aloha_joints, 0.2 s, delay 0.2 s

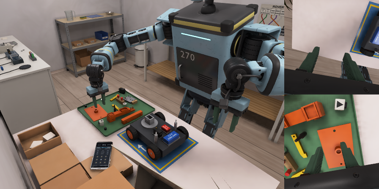R joints 82 46 -83 82 -103 80 -50, 520 -316 885, 0 0 -100, 100 -7 0, 40. L joints 105 72 -89 125 92 -93 53, 363 336 1052, 0 1 -100, 2 -100 -1, 55. Torso joints 496. Base. Camera 945 579 1517, -55 -66 -51, -76 65 -2
[1.832, 1.262, -1.545, 2.177, 1.610, -1.617, 0.931, 0.50, 1.431, 0.806, -1.449, 1.436, -1.800, 1.392, -0.867, 0.36, 0.496, 0.000, 0.000, 0.000]

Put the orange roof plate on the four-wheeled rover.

[1.832, 1.262, -1.546, 2.177, 1.610, -1.618, 0.931, 0.50, 1.389, 0.820, -1.447, 1.306, -1.793, 1.326, -1.000, 0.36, 0.496, 0.000, 0.000, 0.000]
